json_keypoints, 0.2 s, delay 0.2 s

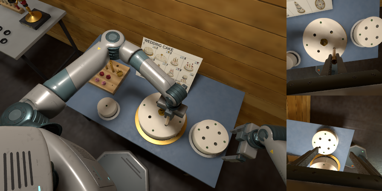R 592 -346 296, -4 14 -99, -97 -26 0, 128. L 517 -46 265, 0 0 -100, 26 -97 0, 17. Base. Camera 231 -172 1116, 30 33 -90, 69 -72 -3
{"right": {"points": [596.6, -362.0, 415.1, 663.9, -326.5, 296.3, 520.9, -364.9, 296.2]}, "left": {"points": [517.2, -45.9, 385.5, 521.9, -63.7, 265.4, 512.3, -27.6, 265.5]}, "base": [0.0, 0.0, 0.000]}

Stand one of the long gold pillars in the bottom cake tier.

{"right": {"points": [596.6, -361.9, 415.1, 663.8, -326.5, 296.3, 520.9, -364.9, 296.2]}, "left": {"points": [517.2, -45.4, 366.1, 520.9, -59.7, 246.1, 513.3, -31.2, 246.1]}, "base": [0.0, -0.1, 0.000]}
